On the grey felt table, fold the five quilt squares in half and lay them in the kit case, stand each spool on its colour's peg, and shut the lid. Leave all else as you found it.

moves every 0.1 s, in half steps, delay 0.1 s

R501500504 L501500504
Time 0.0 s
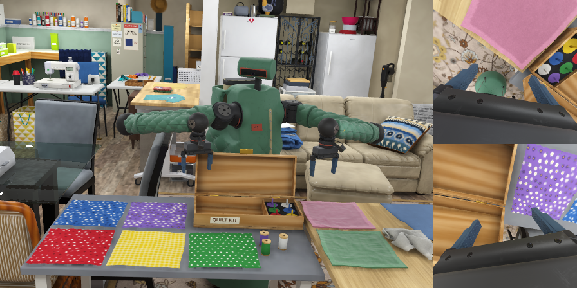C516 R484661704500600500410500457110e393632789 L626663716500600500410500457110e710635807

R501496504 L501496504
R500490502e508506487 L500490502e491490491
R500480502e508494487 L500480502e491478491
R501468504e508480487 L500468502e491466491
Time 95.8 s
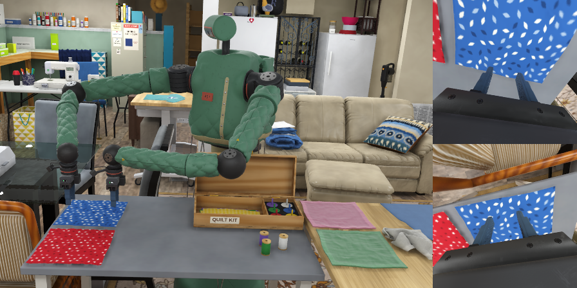C516 R350698686501600500498500600050e326599801 L398698686501600500498500600049e521637658

R502528502 L504528501
R502512502 L504514501
hold
R504500501
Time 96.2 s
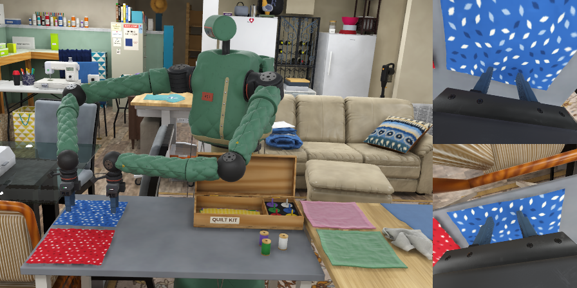C516 R350703686500600500498500600050e327601801 L398703686500600500498500600049e521639658

hold
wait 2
R504500499
L504500499
hold
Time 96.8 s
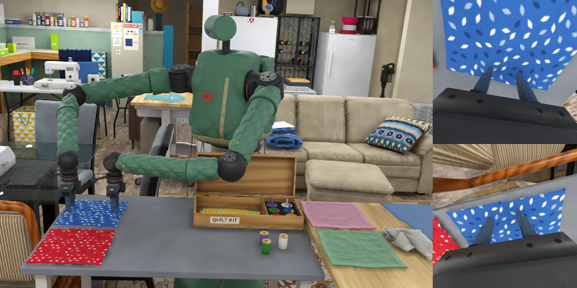C516 R350703685500600500498500600050e327601801 L398703686500600500498500600049e521639658

R504500501
hold
hold
R502504502 L502506502
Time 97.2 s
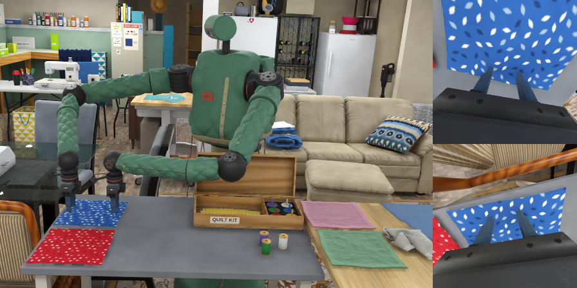C516 R351703685500600500498500600050e327601801 L398703686500600500498500600049e521639658

R502510502 L502512502
R502514502 L504514501
R502512502 L504514499
R502508502
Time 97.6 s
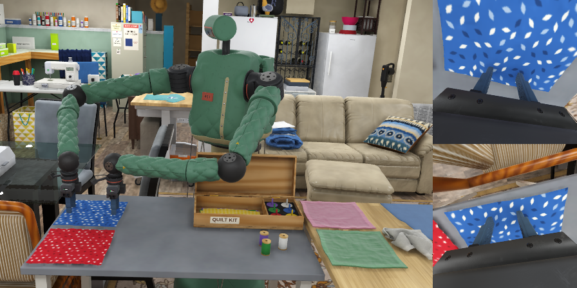C516 R351706686500600500498500600050e327602800 L398705686500600500498500600049e521640659

hold
hold
hold
R502500500 L502502502
R502504500 L502504502
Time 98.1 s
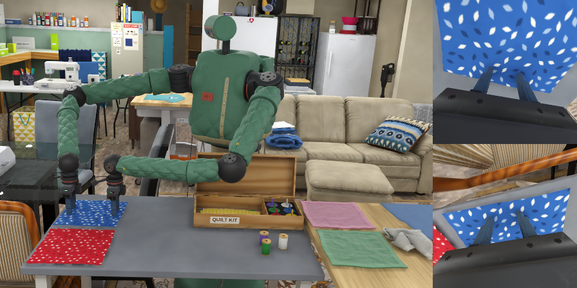C516 R351706686500600500498500600050e327602800 L398706686500600500498500600049e521640659

R502506502 L502508502
R502508502 L502508500
R502506502 L502508502
R502506502 L502506502
